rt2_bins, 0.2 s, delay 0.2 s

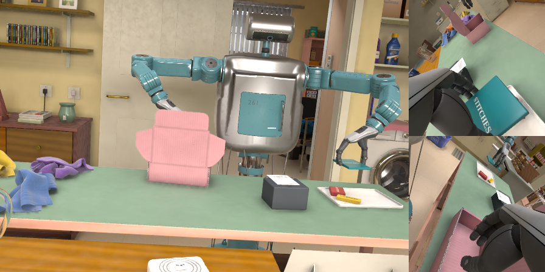R 382 -380 157, 0 -1 -100, 36 93 -1, 29, tips 15 25 124, 22 69 125, 4 70 125. L 526 272 131, 0 0 -100, -15 99 0, 80, tips 15 0 124, 21 -95 125, 4 -96 125. Base. Camera 2010 -348 460, -98 5 -18, 4 100 8

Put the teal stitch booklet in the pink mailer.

0 128 128 128 128 128 128 176 128 128 128 128 128 128 128 128 128 116 92 128 127 127 121 81 128 128 128 128 128 128 128 128 128 128 128 128
